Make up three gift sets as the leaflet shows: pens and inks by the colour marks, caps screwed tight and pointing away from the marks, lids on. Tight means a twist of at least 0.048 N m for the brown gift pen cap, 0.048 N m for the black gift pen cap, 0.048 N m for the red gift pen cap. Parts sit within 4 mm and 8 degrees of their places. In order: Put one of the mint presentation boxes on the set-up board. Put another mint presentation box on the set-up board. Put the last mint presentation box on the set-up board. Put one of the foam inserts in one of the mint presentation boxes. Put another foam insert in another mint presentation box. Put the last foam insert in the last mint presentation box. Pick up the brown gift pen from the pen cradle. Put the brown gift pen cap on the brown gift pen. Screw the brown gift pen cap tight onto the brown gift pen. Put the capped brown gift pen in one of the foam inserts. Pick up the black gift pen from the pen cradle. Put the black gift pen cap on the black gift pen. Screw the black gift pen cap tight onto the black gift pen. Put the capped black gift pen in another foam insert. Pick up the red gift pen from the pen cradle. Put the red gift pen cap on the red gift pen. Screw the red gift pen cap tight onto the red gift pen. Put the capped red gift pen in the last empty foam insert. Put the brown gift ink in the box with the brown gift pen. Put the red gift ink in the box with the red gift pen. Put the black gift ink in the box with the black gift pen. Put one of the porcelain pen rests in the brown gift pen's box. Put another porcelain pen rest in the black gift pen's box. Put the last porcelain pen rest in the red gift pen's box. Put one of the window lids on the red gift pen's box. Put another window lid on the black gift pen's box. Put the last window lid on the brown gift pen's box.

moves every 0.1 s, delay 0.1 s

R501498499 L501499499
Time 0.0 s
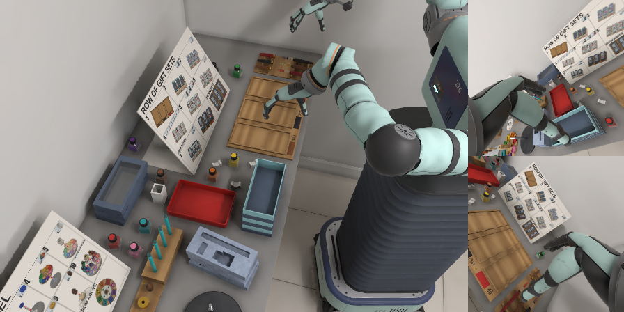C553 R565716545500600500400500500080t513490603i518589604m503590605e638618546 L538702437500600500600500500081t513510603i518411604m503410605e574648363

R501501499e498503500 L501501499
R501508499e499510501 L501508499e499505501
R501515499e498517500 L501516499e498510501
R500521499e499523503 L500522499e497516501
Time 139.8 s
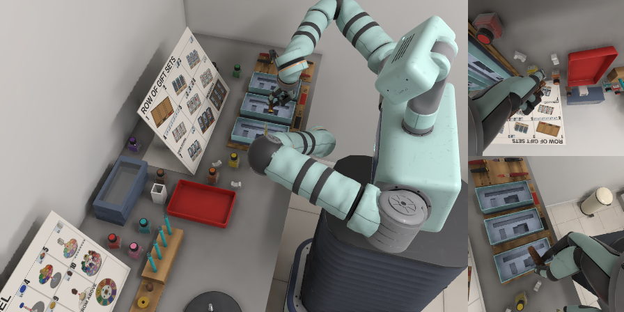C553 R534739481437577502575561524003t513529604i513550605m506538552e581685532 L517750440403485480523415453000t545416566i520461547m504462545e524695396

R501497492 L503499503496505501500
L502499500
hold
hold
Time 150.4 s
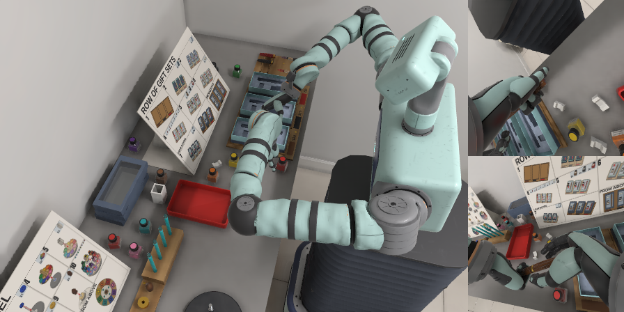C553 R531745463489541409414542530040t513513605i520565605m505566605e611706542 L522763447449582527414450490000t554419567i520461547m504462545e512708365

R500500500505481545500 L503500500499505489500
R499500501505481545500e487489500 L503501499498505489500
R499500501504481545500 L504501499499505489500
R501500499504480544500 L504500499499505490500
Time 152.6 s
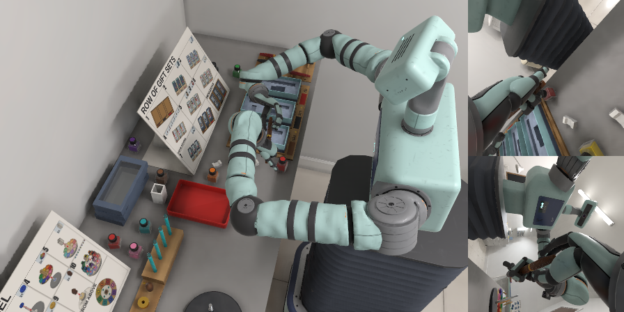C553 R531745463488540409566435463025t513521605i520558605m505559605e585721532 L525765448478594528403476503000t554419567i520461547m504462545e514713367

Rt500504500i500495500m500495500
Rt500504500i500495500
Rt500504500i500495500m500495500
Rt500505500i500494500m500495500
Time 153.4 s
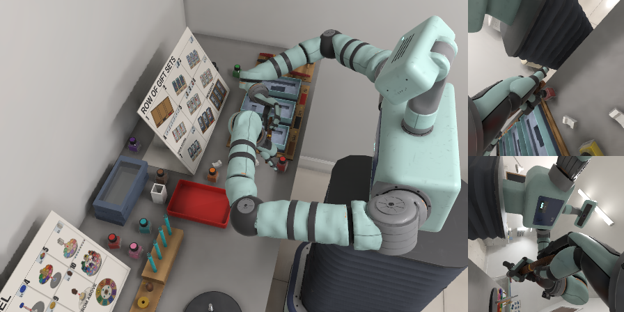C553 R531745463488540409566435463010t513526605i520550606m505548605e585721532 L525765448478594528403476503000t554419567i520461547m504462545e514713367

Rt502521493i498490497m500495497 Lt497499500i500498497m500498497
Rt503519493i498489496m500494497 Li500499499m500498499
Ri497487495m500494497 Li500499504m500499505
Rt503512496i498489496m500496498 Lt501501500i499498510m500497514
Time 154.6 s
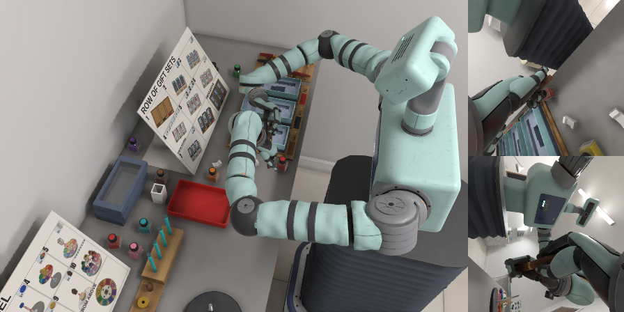C553 R531747459488540409566435463005t512530604i522549606m506547604e582721530 L525765448478594528403476503000t554419567i519458561m504458564e514713367

R501500496e495496499 Li500500497m500500497
R501499498 Lt499500500i500500497m500500496
Lt497499500i500500497
Rt504514495i496488496 Li501500496m500500496
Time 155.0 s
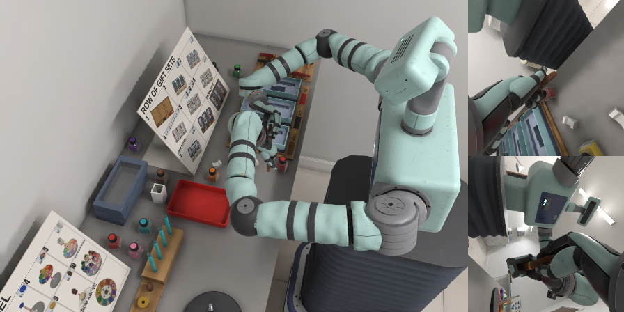C553 R531748458488540409566435463005t512530604i522549606m506547604e581719530 L525765448478594528403477503000t552418566i519459559m504458561e513714367

Rt505516494i496487495m499495498 Lt499500500m500500496
R501499498499504491500t505518493i496486495m499494498e501496501 L501498499501499502500t503502501i500500496m500500496
R501499498498510477500 L500497499501498505500t504502501i500500496m500500496
R501499499496515466500i496485494e513499507 L499496498501497507500m500500496
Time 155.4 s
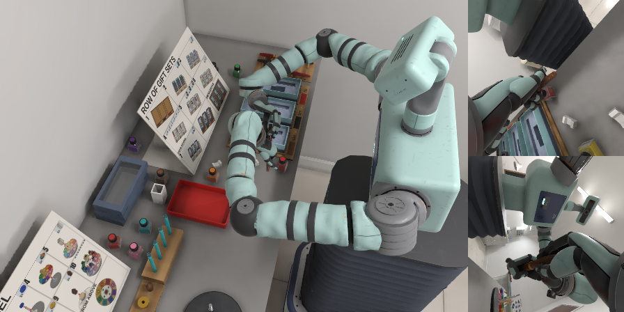C553 R531748457488540409561431462005t513531604i521550606m505547604e581718531 L525765448477593528403476502000t551418566i519459556m504460558e513713367

R501499499495519458500t504515494i496486495m500497499 L500496499501497509500i500499497m500500496
R500499499494521453500t504514494m500499499 L499497499501496510500i500499497m500499496
R500499499494522452500t504513495 L499497498501496510500i500499497m500499496
R500499498494522452500t504512496i496486495m500501500 L499496498501496509500i500499497m500499496
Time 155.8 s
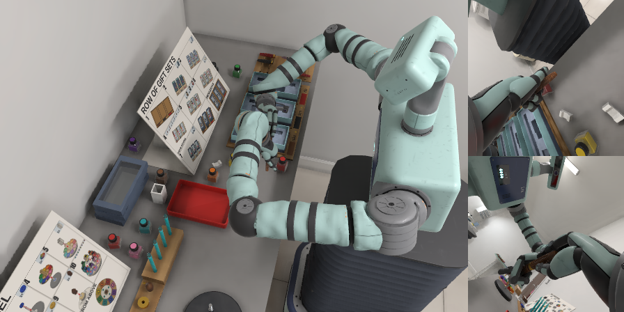C553 R530747457489540409490409461002t513533604i521552607m505544603e593716536 L523764448463589528407462496000t554419567i519460552m504462554e513711365

R500499498494522453500t503512495i496485494 L499496498501496510500i500499497m500499496
R500499499494521453500t503513495i496484494 L499496498501496510500i500499497m500499496
R500499499494521454500t503514494i497483493 L500496499501496510500i500499497m500499496
R500499499496517462500t503517493i497483493m501500500 L500496499501497509500m500499496
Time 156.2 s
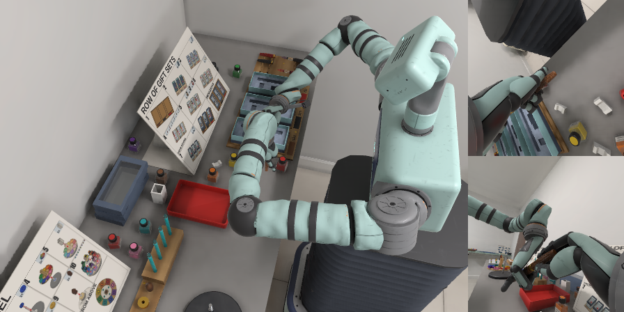C553 R530747457489540409428433480004t514531604i520551606m505544603e601712540 L522763447451583527413452490000t554419566i519461551m504463551e512709365

R501499499498512473500 L501497499501498506500i500499497m500499496
R500499498498510480500m500499500 L501497499501499505500
R499499497498509482500t505517493 L501497498500499505500i500499497m500498497
R500499495498507482500 L501497499500499505500
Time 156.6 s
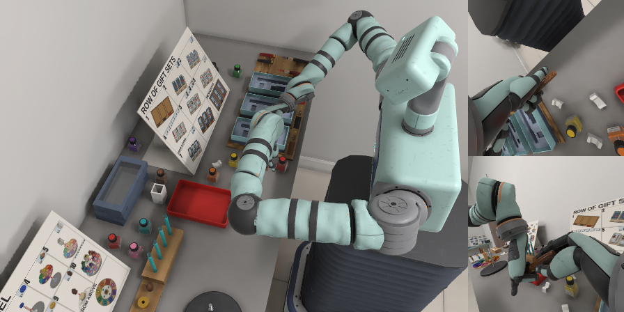C553 R530748457488540409403477502003t512531604i523549606m505545603e610712541 L521762447442577526419444486000t554419566i519462549m504464546e512707365

R502498497497511473500 L501497499501498506500m500498498
R501499501496518462500 L500496499501496508500
R497500502496523456500 L499495499500495509500m500497499
R497499500495523454500 L499495499500496510500
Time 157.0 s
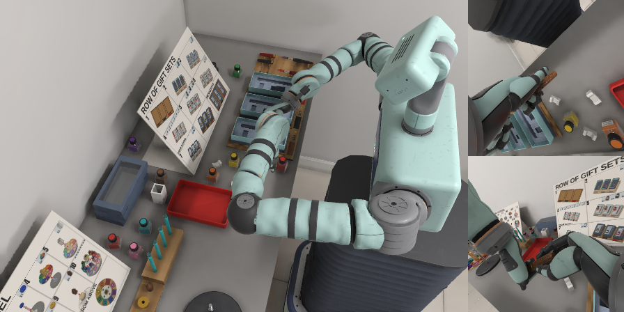C553 R531748457490540409403516518003t511531604i523548606m505546604e617729537 L520761447435572525424438483000t554419566i519462548m505464545e512706365

R498498499497516467500t507518493i494485493 L500496499501497507500
R498498499499507487500
hold
Rt507519493i498485494
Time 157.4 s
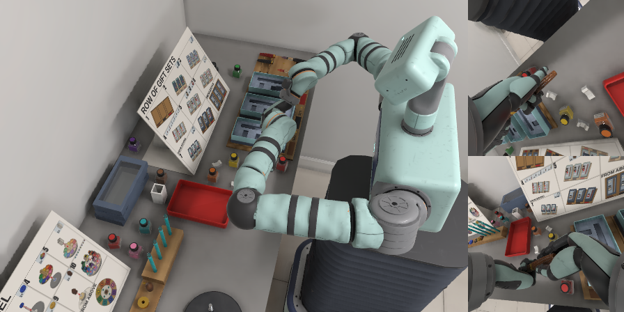C553 R531748457488540409428559536004t512530604i519550606m505544603e609728537 L519761447428566522431431479000t554419566i519462548m505463544e512704367

R499498498500500500500i500486495 L502498499
R498498498499506486500 L501497499500499504500m500497499
R497499498496515467500i499485494m500501500 L500496498501498507500
R497499498495520457500 L500496498501497509500
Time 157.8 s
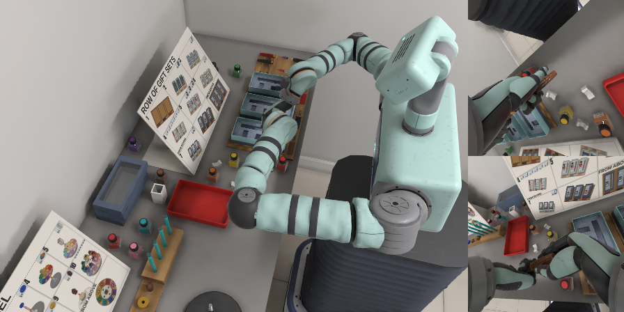C553 R531748457488540409441571539004t513530605i520550606m505544603e603726536 L519760447425563521433429478000t554419566i519462548m505463544e512704367

R498498498495521453500t506518493 L500496498501496510500
R499498499495521453500 L501495499501496510500
R498498499495521453500 L502495498501496510500
R498498498494521453500t506519493i498484494m500499500 L502495498501496510500
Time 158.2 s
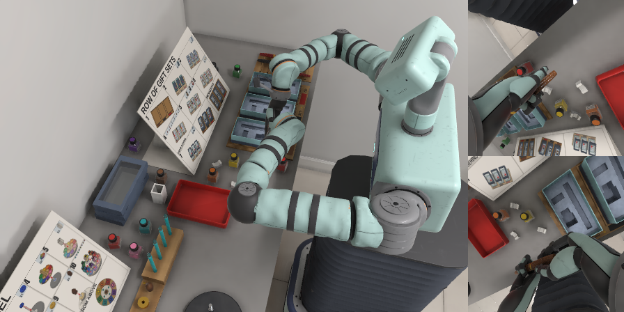C553 R531748457488540409515591538005t512530604i519549606m505545603e588722533 L518759446416552517445421473000t554419566i519462548m505463545e513702371

R498499498494521453500 L501495498501497510500
R498499498495521453500e479510484 L501495498502497510500
R498499498495521453500t507516494i496485494 L501495498502496509500
R498499498494521453500t508513495i495486494m501500500 L502495498501496509500
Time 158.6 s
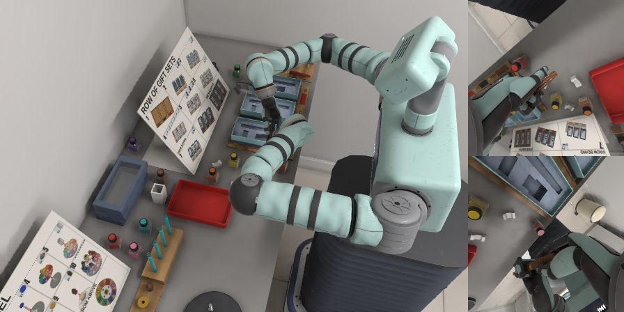C553 R531748457488540409574564519003t511531604i522549606m505545604e581724528 L518757446410541514457415469000t554419566i519463548m505463545e513700374

R499500498494521453500t508511496i495487495m501501500 L502495498501496510500
R499500498495521453500t508510496i496488495 L501495498502496510500
R499500498495521453500e507530487 L501495498502496510500
R499501498494522453500t506513495i497485494 L502495497501496510500
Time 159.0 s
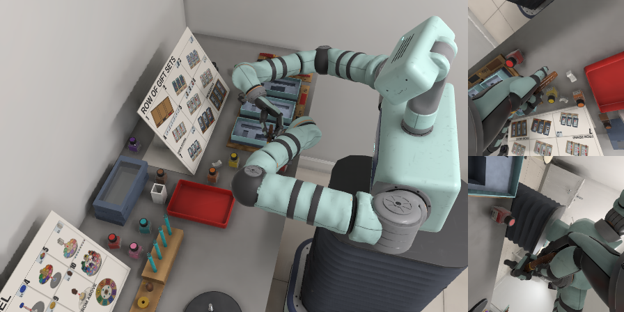C553 R531747457489540409599498487005t513531604i520550606m505546604e580732523 L517756445404527508471411465000t554419566i519463548m505463545e515699378

R499501498494522453500t506516494i496483493m500499500 L502495497501496509500
R499500498495522453500t506517493m499498499 L501496498501496509500
R499500498495522453500 L501496498501496509500
R499501498494522452500m500499500 L502496497501496509500
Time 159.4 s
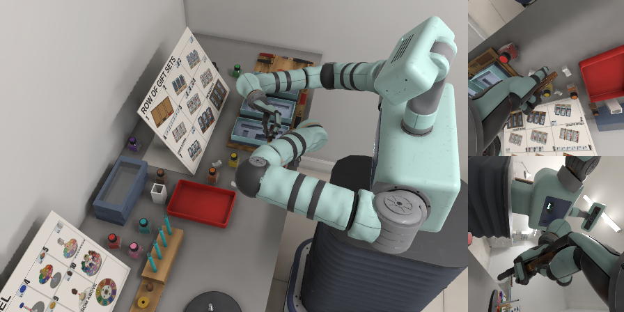C553 R531747457489541409565434462005t514530604i519551606m505545604e589746519 L517754444401513503486408462000t554419566i519463548m505463544e517697384

R500500498494522452500t504517493i498483493m500497498 L502496498502496510500
R500500498494522453500e542517497 L502496498502496510500
R500500498494522453500 L502496498501495509500
R500499498494522453500 L502496498500495509500
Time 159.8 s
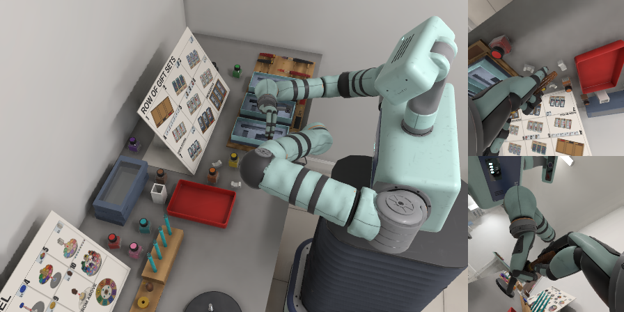C553 R531748457489541409491409460004t515530604i519550606m505543602e606754518 L518752443400499497502409459000t554419566i519463548m505463544e519697389

R500499498494523453500 L502496498501496509500
R500499498494523453500t503518493i498485494 L502496498501496509500
R500499497495522454500 L503497498501495510500
R500498496495519457500e482417546 L503497498500496509500
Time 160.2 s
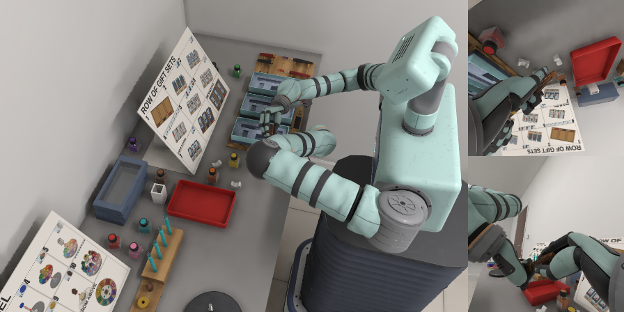C553 R531748457489540409423439482004t514529604i519549606m505542601e620748526 L518750442401486491516411458000t554419566i519463548m505463544e523695395

R500498496495518460500e464402537 L502497499500497506500
R499499499496518461500e460405520 L501498499500497505500
R499499500497519461500e463421505
R499499500498519461500e468437497 L503499500
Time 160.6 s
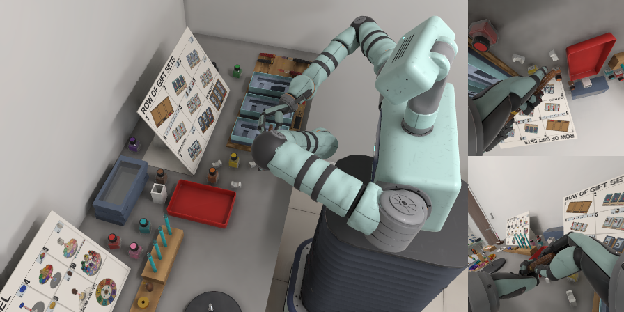C553 R531748456490538408401497510004t512529604i519549606m505542601e609710541 L518749442404476487527413458000t553418565i519463548m505463544e526694399

R500499501498517462500e473448493
R501498500498515463500e473454489
R500498499498513468500
R499498498499510475500 L502499499500500500500
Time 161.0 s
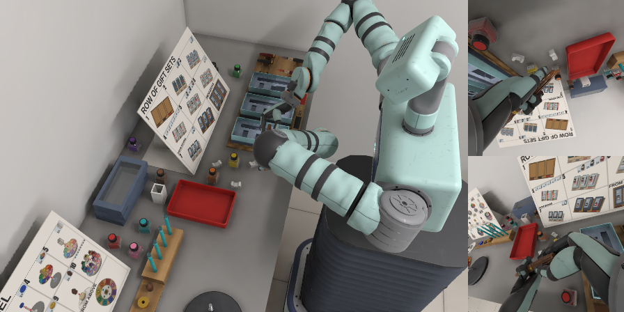C553 R531748457487539409422553533004t512529604i519549606m505542601e598687539 L518749442404475486528414458000t554418566i519463548m505463545e527694400

R499498498500506485500
hold
hold
Rt506516495i499488496
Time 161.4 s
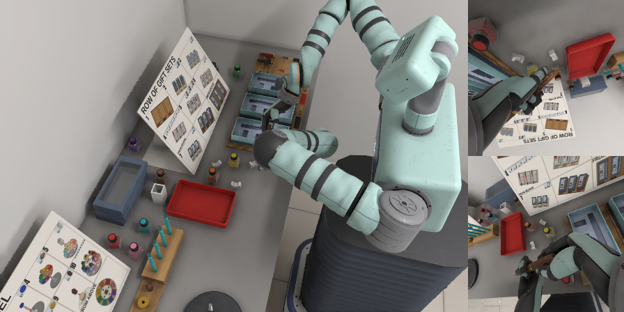C553 R531748457487540409441571539004t511529604i519549606m505543601e593679536 L518749442404475485528414458000t554419566i519463548m505463545e527694400

Rt503507498i500495498
Rt500499500i499500500m500501500
Rt500499500i499501500
Rt500498500i499502500m500502500
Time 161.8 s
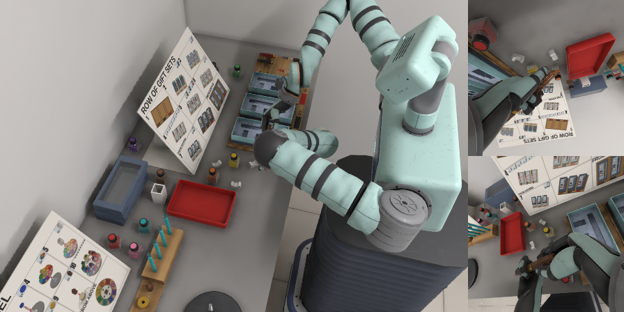C553 R531748457488540409441571539005t511528604i520549606m505543601e592679536 L518749442404475486529414458000t554419566i519463548m505463545e527694400

Rt501498500i499502500m500504501
Rt501496500i500505500m500507502
Rt501491500i500511500m501517504
Rt501490500i501511499m501520504
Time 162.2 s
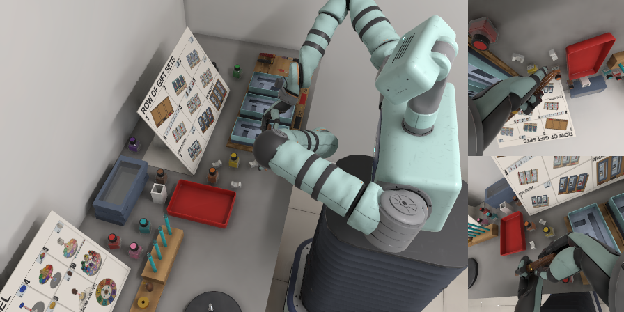C553 R531748457488540409441571539010t511526604i519552606m505545601e592679536 L518749442404475485529414458000t554419566i519463548m505463545e527694400

Ri501507499m501516502
Rt501496500m500506501
hold
Rm500498500
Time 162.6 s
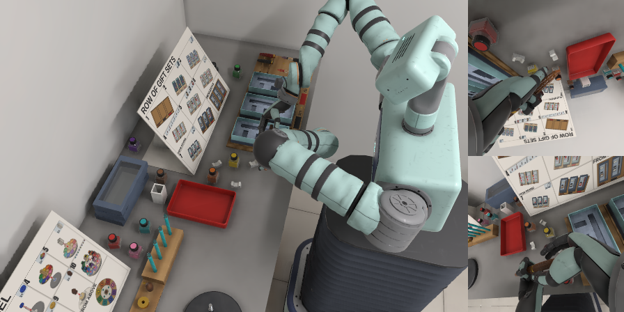C553 R530748457488540409441570539034t512516604i520562605m506564605e592679536 L519749442404475486528414459000t554419566i519463548m505463544e527694401

R501498499501497507500 L500500499499502495500
R501499499502493515500 L499502500498505488500
R500499498503488526500 L499505501497509478500
R500499498504484536500 L498507502497513470500
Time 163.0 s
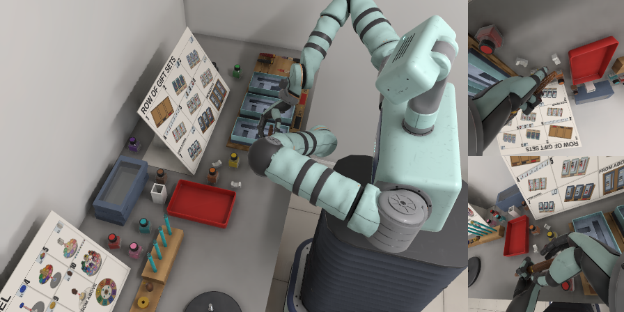C553 R530748457489540409423554534034t512516604i520562605m506563605e596686539 L518752443400494493508409460000t554419566i519463548m505463544e521697392

R501498498504482542500 L499508503496516467500
R502498499504481543500 L501508504496517466500
R502499499504481543500 L502508504497517465500
R501499500504482543500 L503508504497516465500
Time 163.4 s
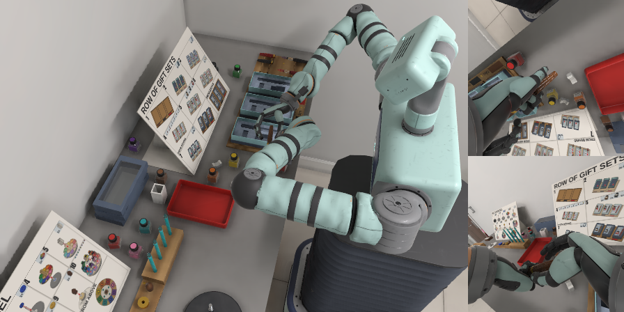C553 R530748456490541409401494508034t512516604i520562605m506562605e609711541 L518758445411544515454416471000t554419566i519463548m505463544e513701373

R500500501504483543500 L505507503496516465500e496517475
R500500501504483542500e516567475 L506507503496516464500e499520484
R500500500503486535500 L507507502496516464500e501520493
R500499499502490525500 L508506501496516465500e503520502
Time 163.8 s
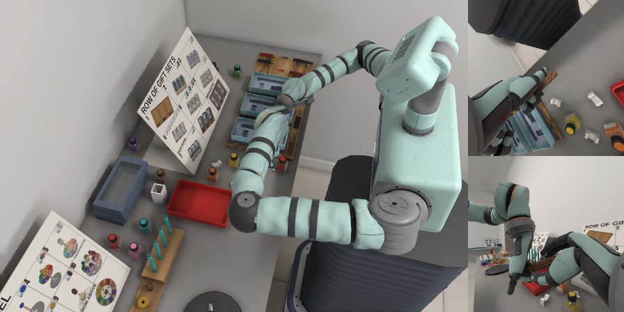C553 R530748457488541410419443485034t512516604i520562605m506562605e617734535 L521762447445579526417446489000t554419566i519463548m505463544e512706366

R501499499501494514500 L509504501497513470500
L508502501498509478500
L505500500499505488500
hold
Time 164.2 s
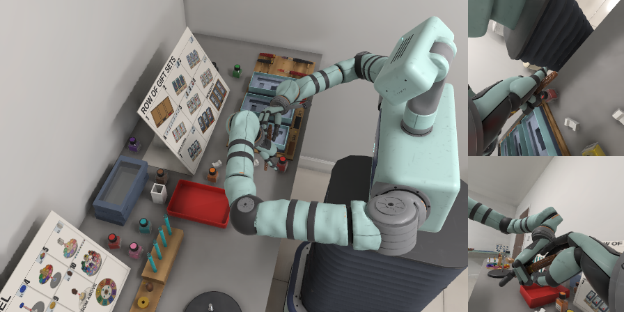C553 R530748457488540409432430478034t512516604i520562605m506562605e617742530 L526765448486595528402483507000t554419566i519463548m505463544e514714368

hold
hold
R500500499501500500500
R500500499502500500500
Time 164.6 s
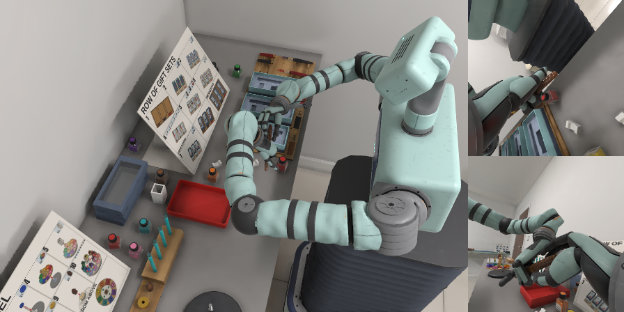C553 R530748457488540409432430478034t512516604i520562605m506562605e617742530 L526765448486595528402484507000t554419566i519463548m505463544e514714368

R501500499502500500500
R501499499
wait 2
Rt500503500i500498500m500498500
Rt500505500i500496500m500496500
Rt500505500m500496500
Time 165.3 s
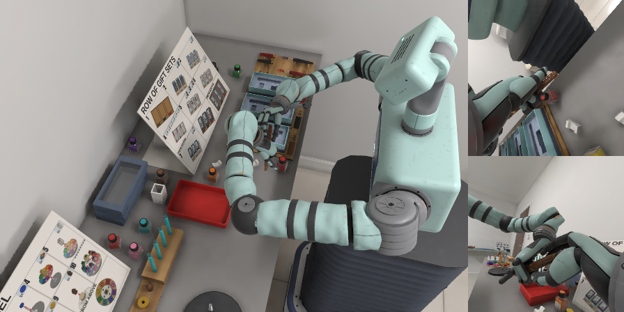C553 R530749457488542410432431477033t512516604i520562605m506562605e616741531 L526765448486595528402484507000t554419566i519463548m505463544e514714368

Rt500505500i500496500m500496500
Rt500504500i500496500m500496500
Rt500504500i500496500m500496500
Rt500504500i500496500m500496500
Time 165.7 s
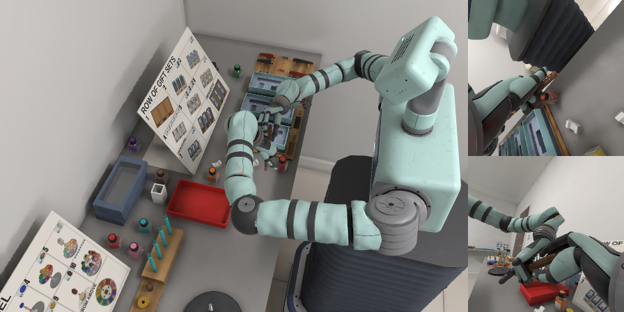C553 R530749457488542410432431477022t513522605i520557605m506557605e616741531 L526765448486595528402484507000t554419566i519463548m505463544e514714368

Rt500504500i500496500m500496500
Rt500504500i500496500m500496500
Rt500504500i500496500m500495500
Rt500505500i500496500m500495500
